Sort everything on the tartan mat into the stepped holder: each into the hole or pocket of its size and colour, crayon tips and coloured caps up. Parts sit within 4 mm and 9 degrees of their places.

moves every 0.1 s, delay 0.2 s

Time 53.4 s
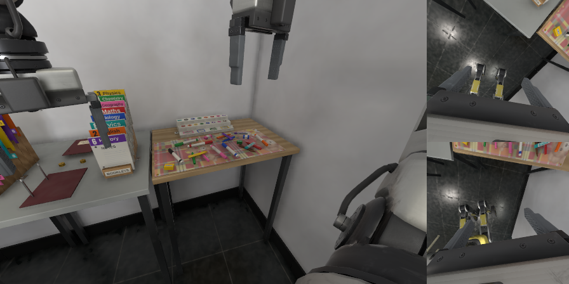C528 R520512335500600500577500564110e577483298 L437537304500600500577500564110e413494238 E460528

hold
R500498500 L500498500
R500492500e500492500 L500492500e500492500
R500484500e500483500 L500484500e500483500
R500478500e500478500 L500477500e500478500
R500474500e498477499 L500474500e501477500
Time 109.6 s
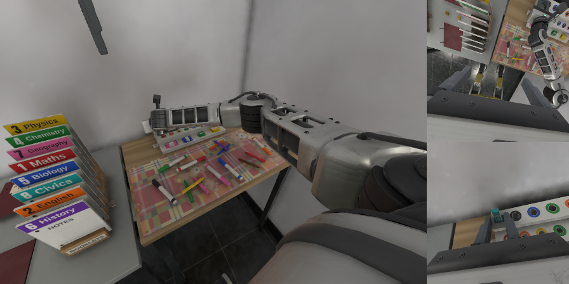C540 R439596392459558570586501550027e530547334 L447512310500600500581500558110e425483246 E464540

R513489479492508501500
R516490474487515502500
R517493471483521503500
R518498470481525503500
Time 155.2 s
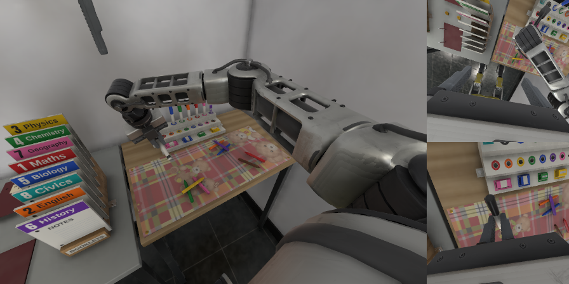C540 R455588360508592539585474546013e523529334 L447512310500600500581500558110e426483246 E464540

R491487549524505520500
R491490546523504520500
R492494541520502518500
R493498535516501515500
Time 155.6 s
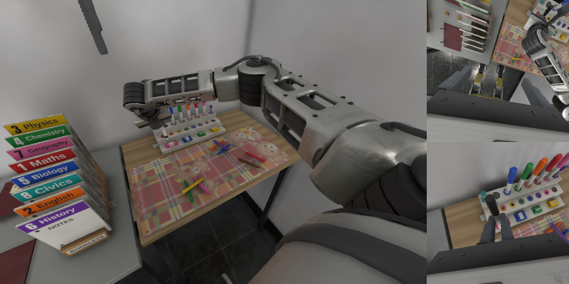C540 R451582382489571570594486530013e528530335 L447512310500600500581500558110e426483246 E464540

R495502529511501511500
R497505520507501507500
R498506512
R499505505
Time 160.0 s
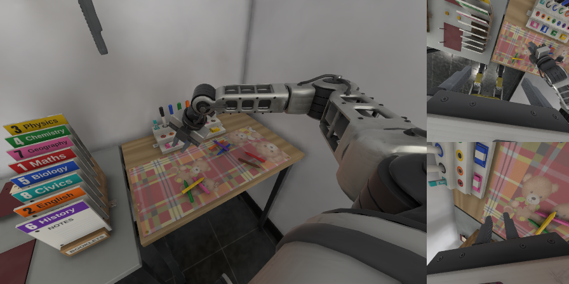C540 R475592345454589501577540451025e571538333 L447512310500600500581500558110e426483246 E464540

R518512469471510497500
R516512474475508496500
R512513480481505496500
R509513485487503497500
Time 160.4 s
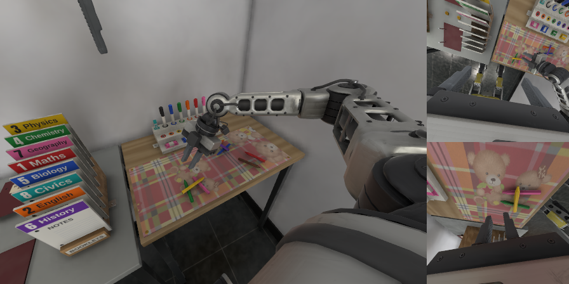C540 R482596333455585473570515430025e577541330 L447511310500600500581500558110e426483246 E464540

R505512491493502498500
R503509496
hold
hold
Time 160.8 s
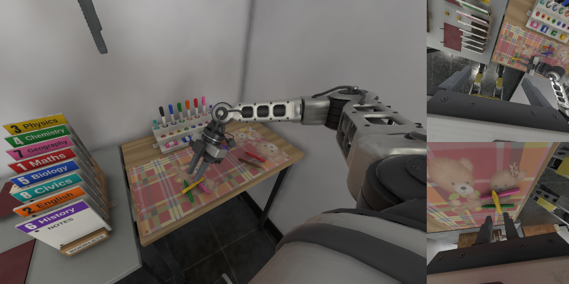C540 R486602327456581461567500425025e578543329 L447511310500600500581500558110e426483246 E464540

hold
R499508500
R499516499
R500518499
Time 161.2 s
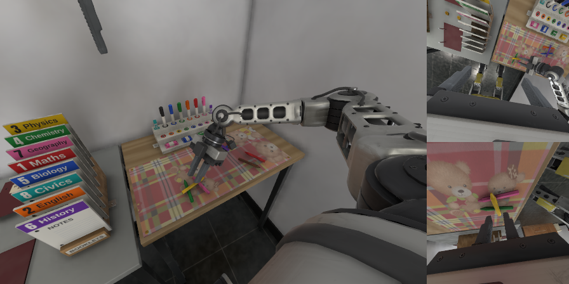C540 R486603327456581461567500426025e578544329 L447511310500600500581500558110e426483246 E464540

R500514500
R500507500
R500502500
hold
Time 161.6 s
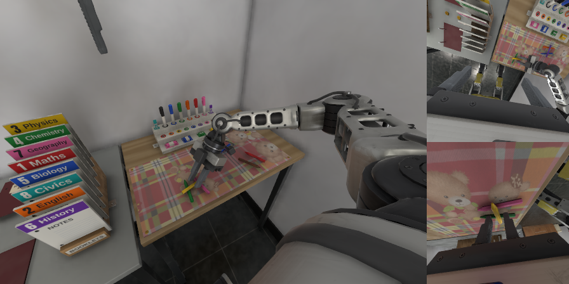C540 R486609327456581461567500426025e577546329 L447511310500600500581500558110e426483246 E464540

R500500500
R500500500500500500484
hold
hold
hold
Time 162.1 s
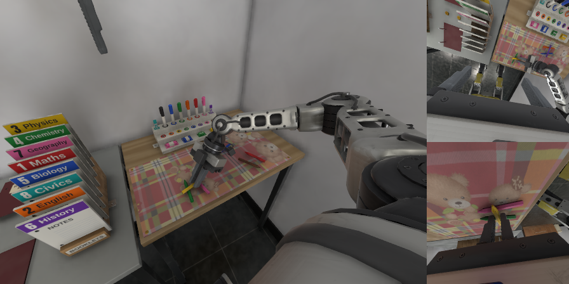C540 R486609327456581461567500426010e577546329 L447511310500600500581500558110e426483246 E464540

R500498500
R499491503501499500497
R497483507504499500500
R494479515512497500500
R492478523520495500500
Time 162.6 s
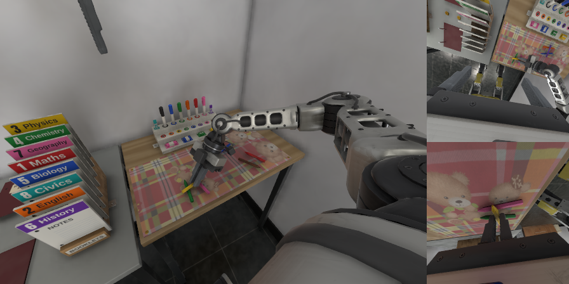C540 R485607328457582462567501426010e577544330 L447511310500600500581500558110e426483246 E464540

R489480529525493499500
R487482533528492497500e485486508
R487485536529491495500e480485509
R487487537529491494500
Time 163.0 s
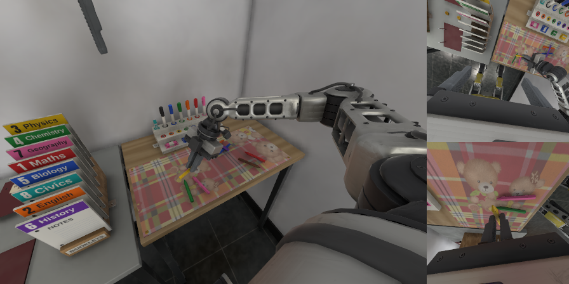C540 R481597340461591490575525438010e573539332 L447511310500600500581500558110e426483246 E464540

R487489538529491492500
R486489538528491490500
R486490539527491489500
R486492539527492487500
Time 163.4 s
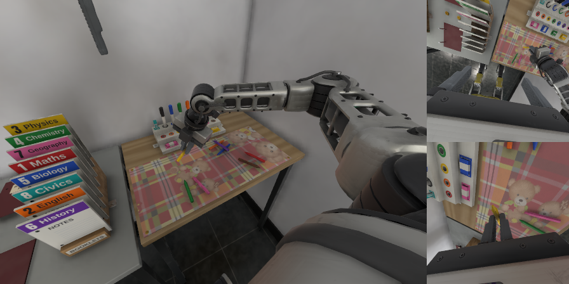C540 R475592357471592525586537464010e562535336 L447512310500600500581500558110e426483246 E464540

R486493539526493485500
R486494539526493484500
R487497539525493483500
R488498539523494482500
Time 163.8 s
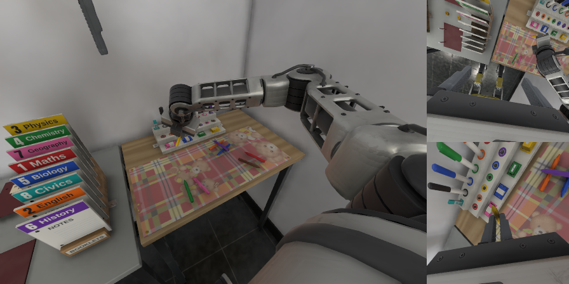C540 R469589372483583554595529485010e548533338 L447512310500600500581500558110e425483246 E464540

R489500535520496483500
R491504530516497486500
R495508522510498491500
R498509515504499496500
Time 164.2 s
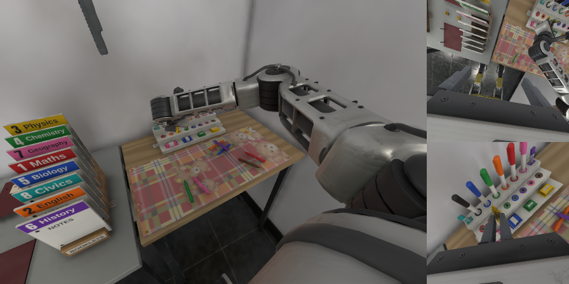C540 R464588388497564577600506499010e533534336 L447512310500600500581500558110e426483246 E464540

R499509507501500499500
R500508502
hold
hold
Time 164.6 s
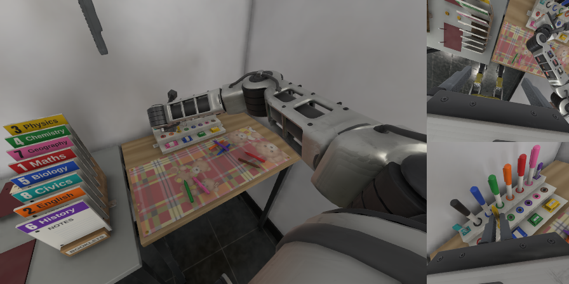C540 R463592394500558581600500500010e530536336 L447512310500600500581500558110e426483246 E464540

hold
hold
R500501500
R500502500
R500504500
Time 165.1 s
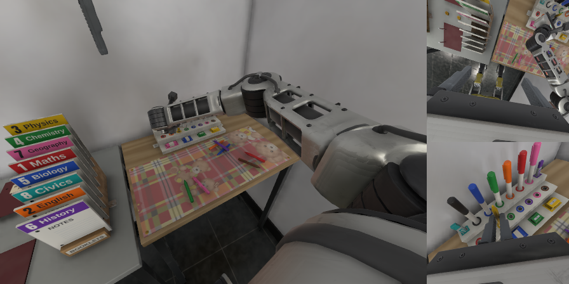C540 R463592394500559581600500500010e530536336 L447512310500600500581500558110e426483246 E464540

R500505500
R500507500
R500510500
R500511500
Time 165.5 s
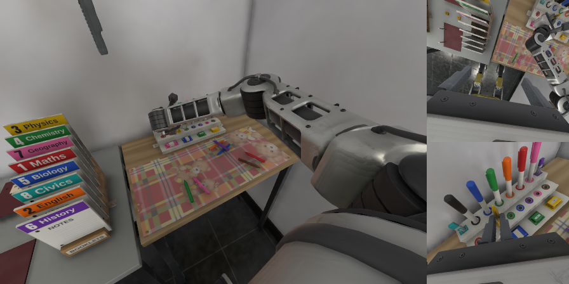C540 R463595394499559581600500500010e530538336 L447512310500600500581500558110e426483246 E464540

R500510500
R500510500
R500508500
R500504500
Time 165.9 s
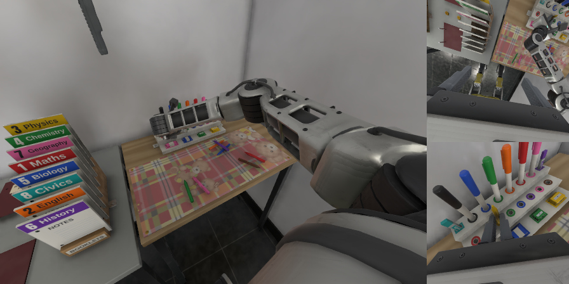C540 R463599394500559581600500500010e528540335 L447512310500600500581500558110e426483246 E464540

hold
hold
R500500500500500500514
hold
hold
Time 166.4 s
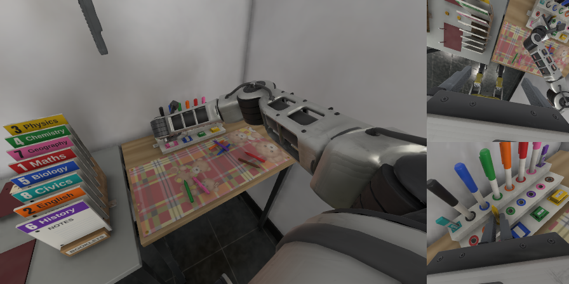C540 R463600394500559581600500500010e528541335 L447512310500600500581500558110e426483246 E464540

hold
R500499498
R501494491499500499500
R502489482497500498500
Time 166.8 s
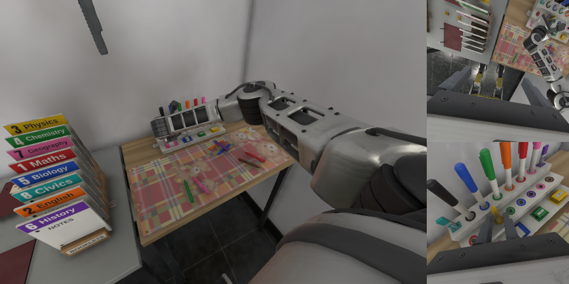C540 R463600393500559581600500500024e528541335 L447512310500600500581500558110e426483246 E464540

R504487470489499496500
R508489461481498493500
R510492454475497490500
R512496450470496489500
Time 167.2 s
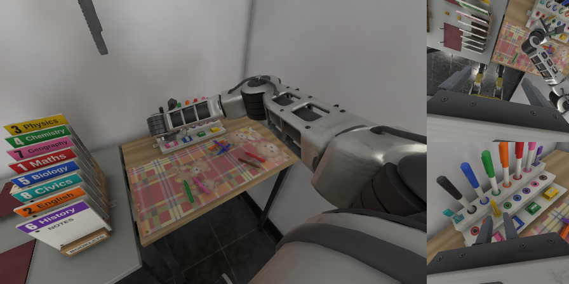C540 R464596384501567574600496502024e532535336 L447512310500600500581500558110e426483246 E464540

R513499450468495490500
R514502451467495491500
R514504451466494492500
R514506451466494493500
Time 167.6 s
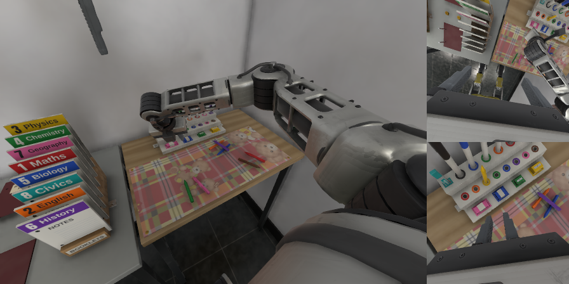C540 R470594363510592539598484513024e536532337 L447512310500600500581500558110e426483246 E464540

R514508452466493495500
R513509454466493496500
R512511459468494498500
R511512466473496499500
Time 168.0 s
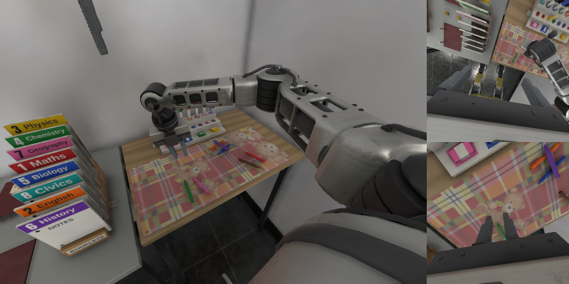C540 R476597342517598492594486531024e538536337 L447512310500600500581500558110e425483246 E464540

R509513474479497500500
R506513481485498500500
R503511489493499500500
R501509494498499500500
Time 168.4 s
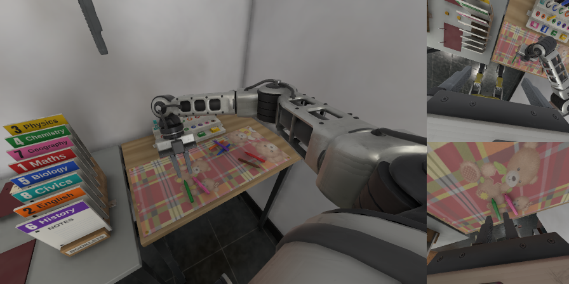C540 R480602328520588458592499540024e539544336 L447512310500600500581500558110e425483246 E464540

R500505498
hold
hold
hold
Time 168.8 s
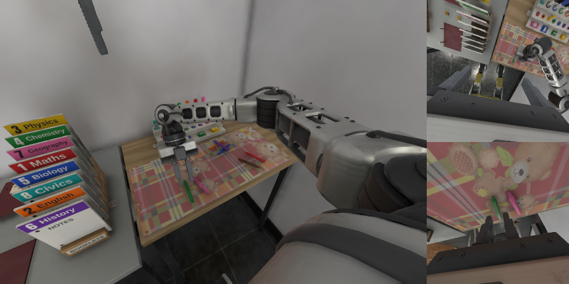C540 R480605326520587455591500541024e539545336 L447512310500600500581500558110e426483246 E464540

R500508500
R500516499
R500517499
R500513500
R500508500
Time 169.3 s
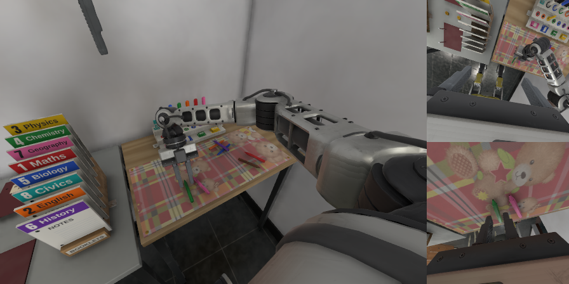C540 R480610325520587454591500541024e538548335 L447512310500600500581500558110e426483246 E464540

hold
hold
hold
R500500500500500500485
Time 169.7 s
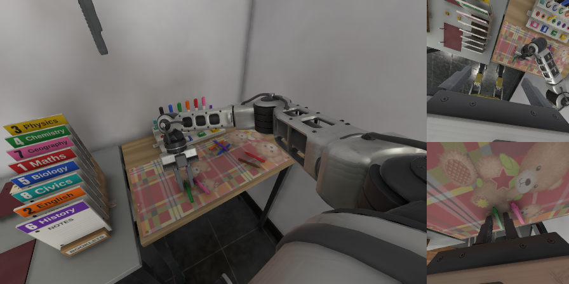C540 R480612325520587455591500541024e538549335 L447512310500600500581500558110e426483246 E464540

hold
hold
hold
R500495502
R499485505502500502497
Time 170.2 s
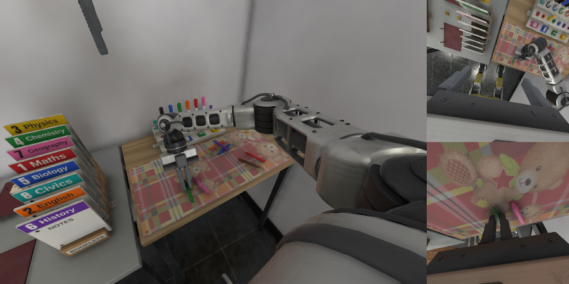C540 R480612325520587455591500541010e538549335 L447512310500600500581500558110e426483246 E464540

R498478513506499506500e512484504
R498475524511498512500e521479505
R497475534517497517500
R496477542521496520500
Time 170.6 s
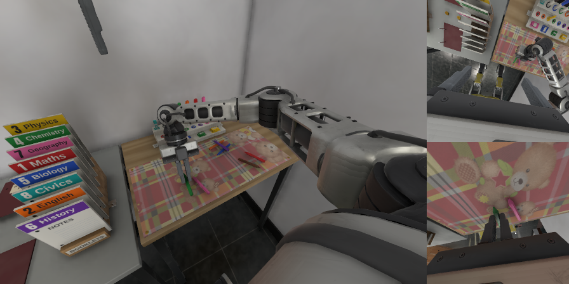C540 R480604331512592463590505543010e543543337 L447512310500600500581500558110e426483246 E464540

R496479546523495521500
R495482548524495521500
R495484548525495519500
R495485549525495518500
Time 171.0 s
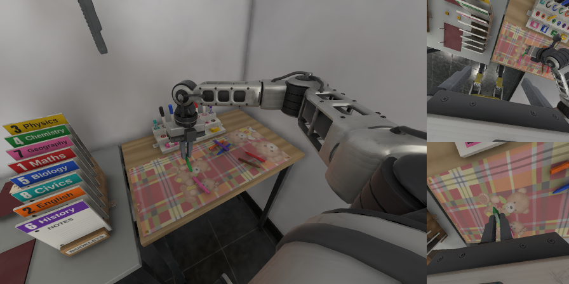C540 R478594354480598500582517554010e557537337 L447511310500600500581500558110e426483246 E464540

R495487549526495518500
R495489549527496517500
R494491550527497516500
R493492551528497516500
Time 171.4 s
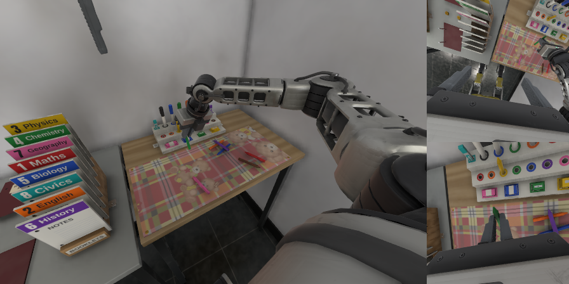C540 R476589372457585531575514565010e568538334 L447511310500600500581500558110e426483246 E464540

R494496547527498514500
R494499539523499511500
R493504530516500508500
R494508520508500505500
